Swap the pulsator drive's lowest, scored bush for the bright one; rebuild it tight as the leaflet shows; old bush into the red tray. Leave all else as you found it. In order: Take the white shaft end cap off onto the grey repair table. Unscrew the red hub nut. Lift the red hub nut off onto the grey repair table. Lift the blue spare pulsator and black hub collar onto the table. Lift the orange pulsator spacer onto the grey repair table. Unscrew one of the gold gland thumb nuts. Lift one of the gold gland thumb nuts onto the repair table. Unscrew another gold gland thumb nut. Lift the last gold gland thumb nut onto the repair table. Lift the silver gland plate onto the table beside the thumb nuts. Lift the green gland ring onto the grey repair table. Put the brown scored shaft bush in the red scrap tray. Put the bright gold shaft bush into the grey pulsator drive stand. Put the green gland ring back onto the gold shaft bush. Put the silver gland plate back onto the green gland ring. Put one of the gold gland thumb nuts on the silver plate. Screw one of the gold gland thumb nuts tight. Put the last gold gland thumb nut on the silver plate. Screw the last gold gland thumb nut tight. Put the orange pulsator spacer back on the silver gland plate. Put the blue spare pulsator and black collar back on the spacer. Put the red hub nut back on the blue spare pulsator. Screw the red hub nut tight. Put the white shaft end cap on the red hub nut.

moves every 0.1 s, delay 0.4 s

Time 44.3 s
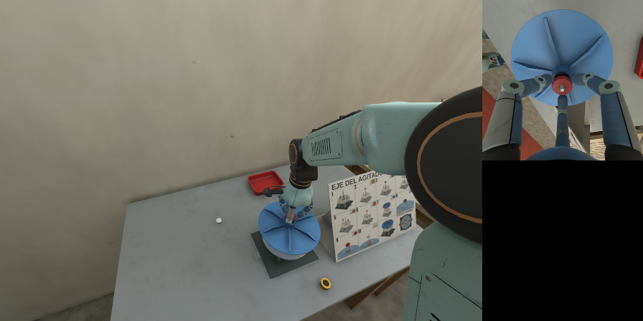C537 R541632345500600500552500586038t500473646i523514647m476514647e548519274

R500500500500556501500
R500500500500555500500
R500500500500556500500
R500500500501556500500
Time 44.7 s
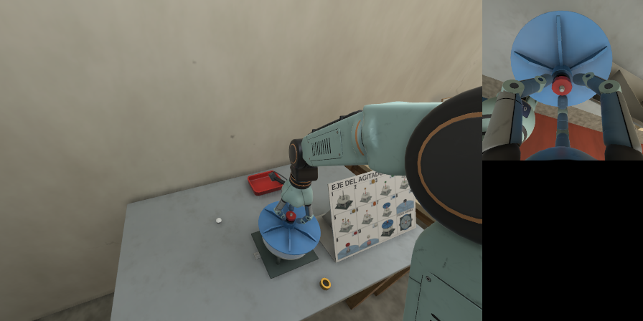C537 R541631345500600500598500519038t500473646i523514647m476514647e548519274

R500500500501555500500
R500500500500552501500
R500500500500533501500
R500500500500512500500
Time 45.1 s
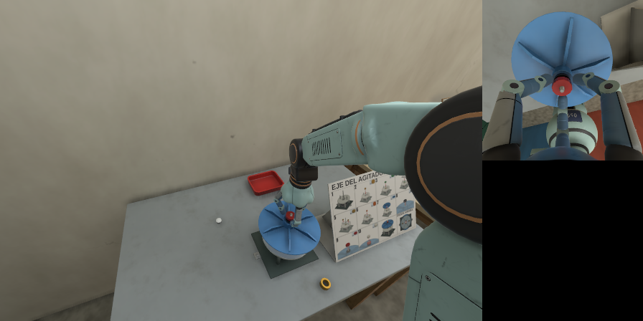C537 R541631345500600500580500440038t500473646i523514647m476514647e548519274

hold
hold
Rt500504500i496497500m504497500
hold
